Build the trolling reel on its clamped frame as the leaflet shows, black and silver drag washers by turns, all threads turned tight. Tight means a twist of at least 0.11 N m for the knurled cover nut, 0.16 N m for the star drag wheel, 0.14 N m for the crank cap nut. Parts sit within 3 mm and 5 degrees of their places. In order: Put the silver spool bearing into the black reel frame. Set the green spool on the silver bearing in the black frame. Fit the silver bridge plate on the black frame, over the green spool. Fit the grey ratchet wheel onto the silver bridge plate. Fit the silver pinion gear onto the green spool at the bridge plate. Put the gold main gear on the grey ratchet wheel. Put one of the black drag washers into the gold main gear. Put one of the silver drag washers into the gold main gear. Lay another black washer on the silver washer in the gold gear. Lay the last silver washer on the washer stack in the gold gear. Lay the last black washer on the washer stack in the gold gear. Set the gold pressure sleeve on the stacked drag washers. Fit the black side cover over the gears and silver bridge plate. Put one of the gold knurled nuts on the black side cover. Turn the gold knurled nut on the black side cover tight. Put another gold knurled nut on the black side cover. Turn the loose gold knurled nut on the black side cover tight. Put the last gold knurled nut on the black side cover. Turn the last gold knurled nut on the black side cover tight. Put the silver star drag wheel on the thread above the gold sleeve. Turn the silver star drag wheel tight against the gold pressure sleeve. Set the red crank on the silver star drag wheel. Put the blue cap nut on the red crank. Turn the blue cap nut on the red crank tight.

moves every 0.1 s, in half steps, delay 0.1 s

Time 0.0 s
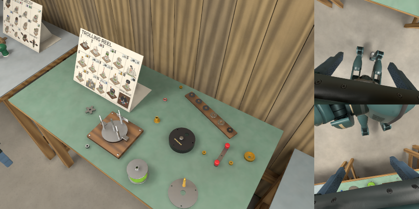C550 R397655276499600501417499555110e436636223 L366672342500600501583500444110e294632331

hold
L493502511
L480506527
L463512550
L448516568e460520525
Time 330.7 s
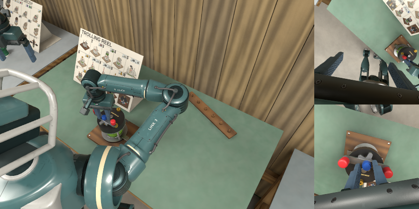C550 R436708404500600500400500495029e507657383 L363648428500600500599500489110e314613376

R498500501500392500500e497508503
R498500501500430500500
hold
hold
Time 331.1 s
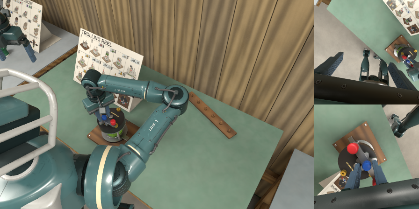C550 R436708404500600500422500437029e507658383 L363648428500600500599500489110e314613376

hold
R502500499500546500488
R502500499500592500500
R500500500500614500500e497486499
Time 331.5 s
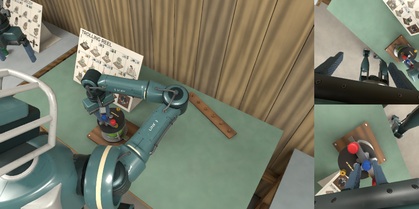C550 R436708404500600500410499456023e507657383 L363648428500600500599500489110e314613376

R501500502501616497500
R500500500500616500493
R500500500500616500500e501484496
R500500500500614500500
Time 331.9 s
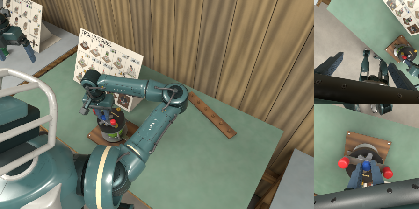C550 R436708404500600500407500537021e507654382 L363648428500600500599500489110e314613376

R500500500502614499500
R501500502502616499500
R501500502500616500500
R501500502500616500500e499482496
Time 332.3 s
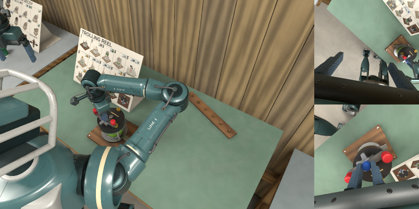C550 R436708404500600500465500594021e507652382 L363648428500600500599500489110e314613376

R501500502500616500500
R501500502502616499500
R501500502502616499500
R501500502500616500500e496478495
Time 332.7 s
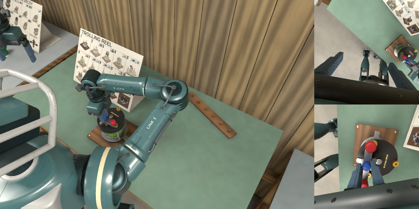C550 R436708404500600500546500589021e507649381 L363648428500600500599500489110e314613376

R501500502500614500500
R501500502501616497500
R501500502501616497500
R501500502502616499500
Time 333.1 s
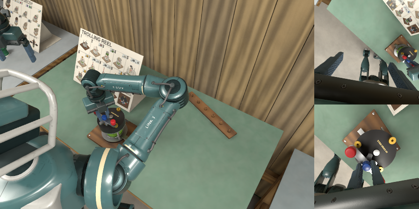C550 R436708404500600500597500525021e506645380 L363648428500600500599500489110e314613376

R501500502502614499500
R501502502502616499500e493474494
R501502502500616500500
R503502501500616500500
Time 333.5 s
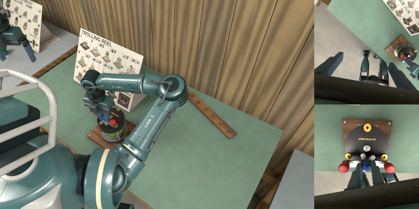C550 R436708404500600500583500445021e505641379 L363648428500600500599500489110e314613376

R503502501500614500500
R503502501501616497500
R503502501501608497500
R503502501499568498500
